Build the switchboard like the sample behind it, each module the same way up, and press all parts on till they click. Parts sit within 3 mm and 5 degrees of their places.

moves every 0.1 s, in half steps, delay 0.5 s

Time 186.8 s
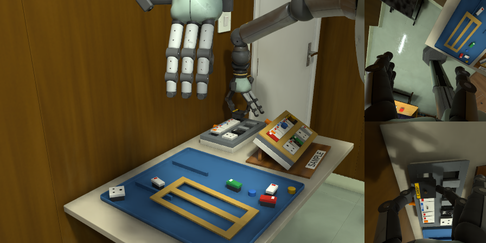C521 R559631619500600500578500437039t500472644i523599632m500528646r477600631e604522571 L506537396500600499528501596126t500576645i523426647m500426647r477426647e542455329

R504516499
R502514496
R500510497
R500508497
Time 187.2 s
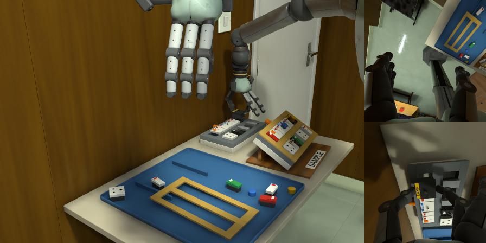C521 R559632619500600500578500437039t500472644i523603628m500528646r477601631e604523571 L506537396500600499528501596126t500576645i523426647m500426647r477426647e542455329

R503508497
R503506497
R503506497
R503504497
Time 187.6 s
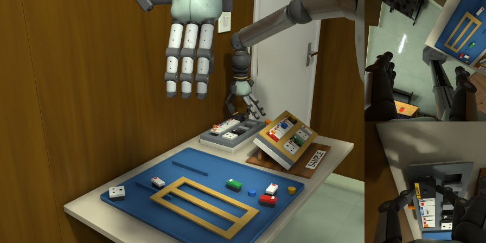C521 R559635619500600500578500437039t500472644i523603628m500528646r477601631e602525570 L506537396500600499528501596126t500576645i523426647m500426647r477426647e542455329

hold
R500498497
hold
hold
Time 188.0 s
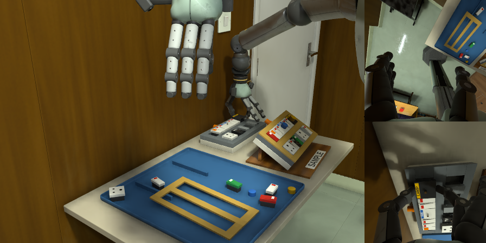C521 R559638619500600500578500437039t500472644i523603628m500528646r477601631e601526570 L506537396500600499528501596126t500576645i523426647m500426647r477426647e542455329

R503498497t500515496i500500501m500477493r500503497
Rt500505499m500492499r500501499
Rt500499500i500499500m500500501r500501500
Rm500501500
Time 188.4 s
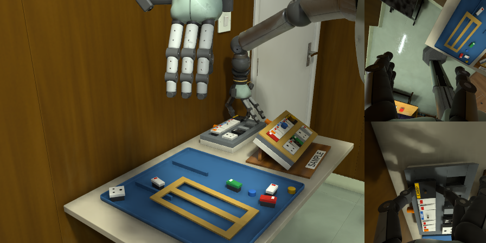C521 R559638619500600500578500437039t500472644i523603628m500528646r477601631e601527570 L506537396500600499528501596126t500576645i523426647m500426647r477426647e542455329

Rt500499500i500499501r500501499
R500494497t500499500i500497502m500500499r500499501
R502488496t500497500i500503497m500502499r500498502
R502482496i500500499r500499501
R503480497i500504496r500501499
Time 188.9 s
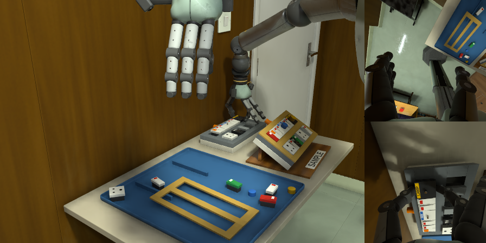C521 R559638619500600500578500437042t500470645i523603629m500530647r477600632e601527570 L506537396500600499528501596126t500576645i523426647m500426647r477426647e542455329

R503482497t500498500i500502498r500502498
Rr500503498
hold
hold
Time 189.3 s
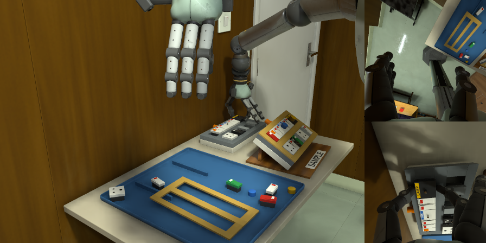C521 R559637619500600500578500437045t500469645i523600631m500531646r477600632e602526570 L506537396500600499528501596126t500576645i523426647m500426647r477426647e542455329

Rt500503500m500497500
R502496496t500507500m500494500r500501499
Rt500510500m500491500
Rt500512500m500489500
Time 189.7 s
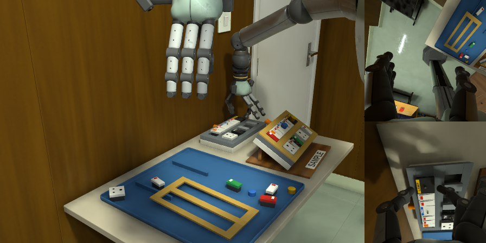C521 R559635619500600500578500437048t500467645i523603629m500532646r477602630e603525571 L506537396500600499528501596126t500576645i523426647m500426647r477426647e542455329

Rt500510500m500489500
R502498496t500502500i500499501m500497500
Rt500500501i500500501
Rt500502500m500499500
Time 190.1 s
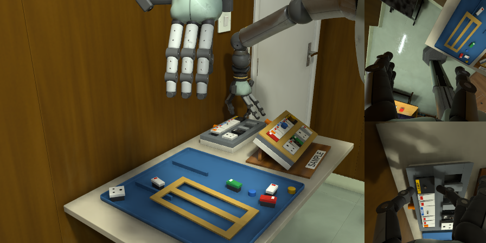C521 R559635619500600500578500437041t500470645i523603629m500529646r477601631e603524571 L506537396500600499528501596126t500576645i523426647m500426647r477426647e542455329

Rt500501500m500499500
Rt500504499i500497502m500494499r500501499
Rt500502500i500499500m500499501r500502498
R501500499i500501499m500499500
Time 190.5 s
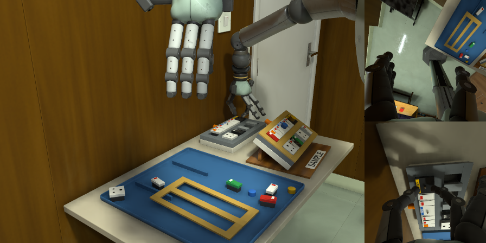C521 R559635619500600500578500437023t500479645i523602629m500520646r477601631e603524571 L506537396500600499528501596126t500576645i523426647m500426647r477426647e542455329

R501508499t500505499i500500501m500495499r500501499
R502516496t500501500i500501499m500499500r500502498
R502518496t500503499i500498502m500495499r500501499
R503524494499500499500t500498501i500501499m500502501r500504496
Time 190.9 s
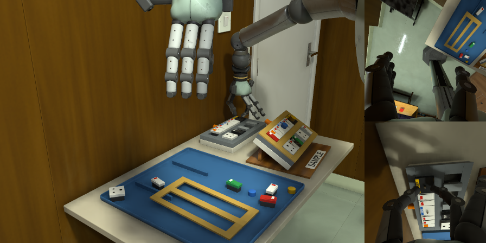C521 R559635619500600500578500437018t500481645i523600631m500517646r477600631e603524571 L506537396500600499528501596126t500576645i523426647m500426647r477426647e542455329

R503528494r500504496
R503528497t500501500m500499500r500503497
Rt500504500i500497503m500494499r500501499
R503526494497498497500t500506499i500494505m500489497r500497502
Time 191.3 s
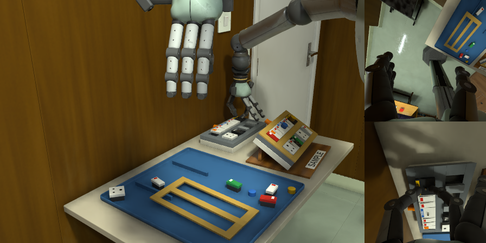C521 R559636619499600501577501437014t500484644i523601630m500515645r477599632e602526570 L506537395500600500528500596126t500576645i523426647m500426647r477426647e542455329

Rt500506499r500494504
Ri500494505r500494504
R507520493i500495504m500493498r500499501
R504496496t500498501i500498501m500499500r500504497
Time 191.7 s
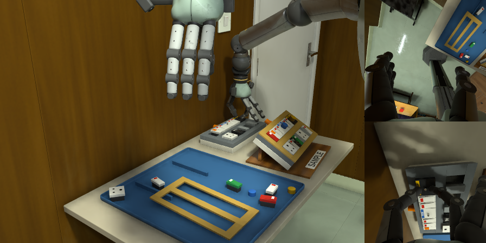C521 R559637620499600501577501436014t500484643i523602629m500516645r477599632e600527570 L506537395500600500528500596126t500576645i523426647m500426647r477426647e542455330

R500470492497494497500t500487502i500504496m500513502r500510492
R488458476499478499500t500478503i500509493m500523503r500508494
R479462448499458499500t500480502m500522502r500507494
R472472427500444500500
